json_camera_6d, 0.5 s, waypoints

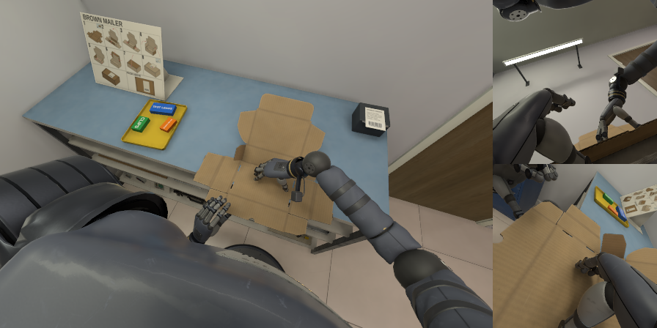R 92 72 708, 0 49 87, -91 -36 21, 96, tips 15 -12 123, 21 106 124, 4 105 125, -12 107 122, -28 104 102. L -64 154 640, 70 -62 36, 0 50 86, 96, tips 15 12 123, 21 -102 125, 4 -106 125, -12 -107 122, -28 -104 102. Base. Head 26 60. Camera 1465, 0 -50 -87
{"right": {"position": [0.092, 0.072, 0.708], "rotation": [-0.415, 0.791, -0.449, -0.910, -0.359, 0.209], "gripper": 0.096, "thumb": [0.015, -0.012, 0.123], "index": [0.021, 0.106, 0.124], "middle": [0.004, 0.105, 0.125], "ring": [-0.012, 0.107, 0.122], "little": [-0.028, 0.104, 0.102]}, "left": {"position": [-0.064, 0.154, 0.640], "rotation": [0.712, 0.606, -0.355, 0.002, 0.504, 0.864], "gripper": 0.096, "thumb": [0.015, 0.012, 0.123], "index": [0.021, -0.102, 0.125], "middle": [0.004, -0.106, 0.125], "ring": [-0.012, -0.107, 0.122], "little": [-0.028, -0.104, 0.102]}, "base": [0.000, 0.000, 0.000], "head": [0.455, 1.047]}

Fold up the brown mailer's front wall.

{"right": {"position": [0.093, 0.077, 0.714], "rotation": [-0.414, 0.788, -0.456, -0.910, -0.347, 0.227], "gripper": 0.096, "thumb": [0.015, -0.012, 0.123], "index": [0.021, 0.106, 0.124], "middle": [0.003, 0.107, 0.126], "ring": [-0.013, 0.107, 0.122], "little": [-0.028, 0.104, 0.102]}, "left": {"position": [-0.053, 0.113, 0.601], "rotation": [0.560, 0.718, -0.414, -0.100, 0.555, 0.826], "gripper": 0.092, "thumb": [0.015, 0.012, 0.123], "index": [0.021, -0.106, 0.124], "middle": [0.004, -0.105, 0.125], "ring": [-0.013, -0.107, 0.122], "little": [-0.028, -0.104, 0.102]}, "base": [0.000, 0.000, 0.000], "head": [0.455, 1.047]}
